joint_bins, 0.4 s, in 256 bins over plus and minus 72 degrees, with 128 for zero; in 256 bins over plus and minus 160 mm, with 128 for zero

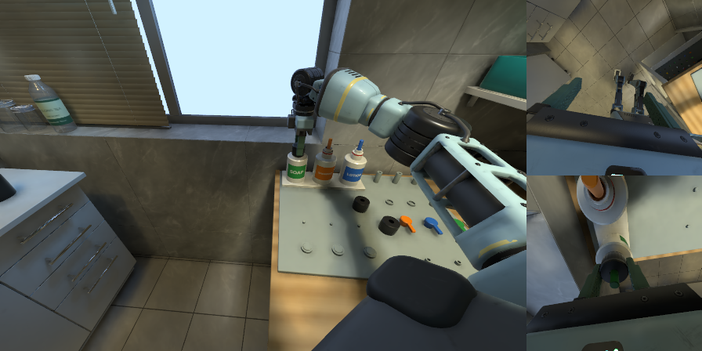R joints 129 48 -86 57 -91 100 -47, 622 -460 153, 0 0 -100, -83 56 0, 43. L joints 15 135 53 113 141 -94 53, 363 236 350, 0 0 -100, 0 -100 0, 110. Torso joints 342. Base. Head -33 36. Camera 209 -47 458, 68 -44 -59, -54 -84 0

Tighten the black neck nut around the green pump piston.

131 128 123 128 132 126 178 90 128 128 128 128 128 128 128 255 127 128 128 128 128 128
